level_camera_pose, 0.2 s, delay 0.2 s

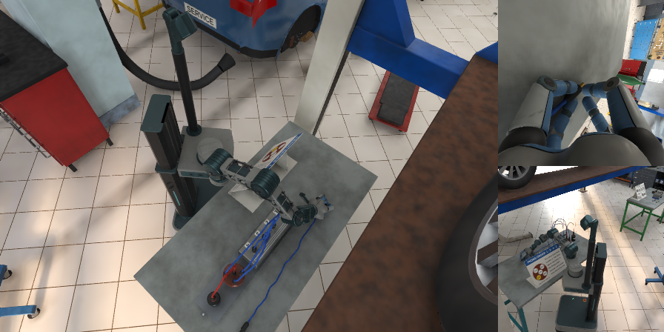R 469 1345 577, 65 61 45, 76 -56 -33, 19, tips 0 -22 156, 16 0 154, 0 16 154, -22 0 156. Base. Camera 1363, 4 86 52, 100 -4 0
R617836394565561545576444467019t500500500i500500500m500500500r500500500 B500500500

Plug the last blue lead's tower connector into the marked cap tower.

R617837394565562545576445467000t500513492i481500488m500482488r520500489
